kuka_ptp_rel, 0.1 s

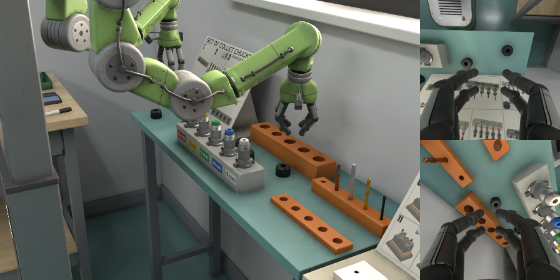R joints 5 -3 50 68 142 137 -18, 547 -176 167, 14 22 -97, -84 55 1, 19, tips 18 -18 147, 18 18 147, -18 17 147, -18 -17 146. L joints 32 -12 70 56 63 -150 -60, 441 423 187, 1 0 -100, 0 100 0, 42, tips 18 29 146, 18 -29 147, -18 -29 146, -18 29 146. Torso joints 844. Base. Camera -199 -1179 655, 41 83 -39, 89 -45 -1

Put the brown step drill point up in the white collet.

R: PTP_REL {A1 2.79, A2 3.10, A3 -2.00, A4 -2.74, A5 1.44, A6 -1.72, A7 -1.83}
R: GRIP(19.7)
L: GRIP(41.7)
